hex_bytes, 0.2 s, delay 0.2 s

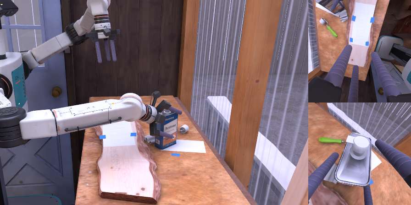R 84 506 1107, 64 49 59, 63 -78 -3, 106. L -197 283 1275, 15 98 -11, -84 7 -54, 58. Camera 640, 1 35 94, 100 -4 0

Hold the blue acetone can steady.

7CE7AF82A75182E85216D8008008008008008007FB
